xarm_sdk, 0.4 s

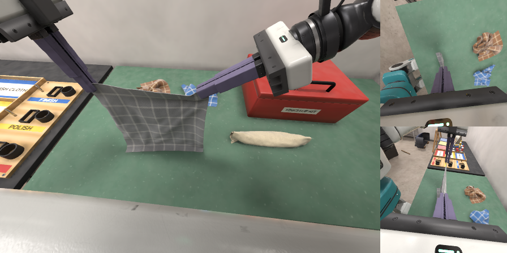R 380 1 1076, 1 82 -57, 100 -1 0, 2. L 384 274 1065, -1 -14 -99, 100 -2 -1, 2. Base. Head 6 54. Camera 142 7 1268, 58 6 -81, 10 -99 0
right.set_servo_cartesian([379.7, 1.4, 1076.2, -179.6, -55.3, 88.9])
right.set_gripper_position(13)
left.set_servo_cartesian([383.6, 273.8, 1065.5, -179.4, 8.2, 89.1])
left.set_gripper_position(13)
base.move(0.0, 0.0, 0.0)
head.move(5.8, 54.4)

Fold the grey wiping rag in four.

right.set_servo_cartesian([408.4, 0.5, 1053.9, -179.7, -55.2, 88.9])
right.set_gripper_position(0)
left.set_servo_cartesian([411.7, 272.7, 1042.7, -179.9, 8.1, 89.0])
left.set_gripper_position(0)
base.move(0.0, -0.1, 0.0)
